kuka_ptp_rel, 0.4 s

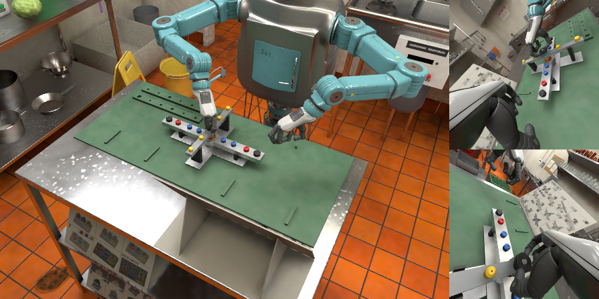R joints 89 32 -82 96 69 -61 26, 549 -59 102, -1 -1 -100, 75 66 -1, 15, tips 17 25 107, 20 67 108, 6 44 64. L joints 94 57 -83 103 89 -58 1, 528 214 141, 0 0 -100, -71 71 0, 28, tips 16 -17 107, 16 -77 107, 6 -43 74. Torso joints 308. Base. Camera 1410 473 978, -63 -34 -70, -49 87 1

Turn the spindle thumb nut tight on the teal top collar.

R: PTP_REL {A1 0.18, A2 -7.92, A3 -1.35, A4 3.07, A5 -17.69, A6 -24.21, A7 45.57}
R: GRIP(0.9)
R: SET_index({index_x 0.5, index_y -1.6, index_z -0.8})
L: PTP_REL {A1 -0.09, A2 -0.05, A3 -0.04, A4 -0.09, A5 -0.03, A6 0.08, A7 -0.05}
L: GRIP(27.8)
